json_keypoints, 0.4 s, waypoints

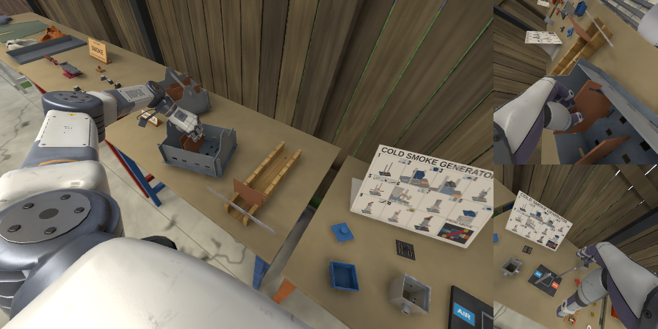R 363 -467 508, 0 0 -100, 100 0 0, 96, tips 15 -12 123, 21 106 124, 4 106 125, -13 107 122, -28 104 102. L 520 566 142, 27 0 -96, -10 100 -2, 0, tips 16 -40 125, 22 -53 125, 4 -52 125, -13 -49 122, -28 -49 109. Head 33 50. Camera 115 42 717, 54 35 -77, 54 -84 0
{"right": {"points": [363.2, -467.4, 627.7, 305.2, -467.4, 507.7, 421.2, -467.4, 507.7], "thumb": [14.9, -12.0, 123.1], "index": [21.1, 105.6, 124.2], "middle": [3.9, 106.3, 125.3], "ring": [-12.6, 106.7, 121.6], "little": [-28.1, 104.4, 102.2]}, "left": {"points": [488.1, 565.4, 258.1, 519.0, 575.6, 142.1, 520.9, 555.7, 142.6], "thumb": [15.9, -39.7, 124.6], "index": [22.0, -53.4, 125.4], "middle": [4.0, -51.6, 125.5], "ring": [-12.5, -49.2, 122.1], "little": [-27.6, -49.1, 109.1]}, "head": [0.574, 0.873]}

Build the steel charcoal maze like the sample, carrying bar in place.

{"right": {"points": [362.8, -467.8, 627.6, 304.8, -467.7, 507.6, 420.8, -467.8, 507.6]}, "left": {"points": [485.3, 564.8, 257.6, 516.2, 575.1, 141.7, 518.2, 555.2, 142.2], "thumb": [15.5, -57.8, 117.6], "index": [20.5, -43.1, 121.4], "middle": [4.3, -47.4, 123.4], "ring": [-11.9, -47.4, 121.0], "little": [-27.7, -49.1, 109.1]}}
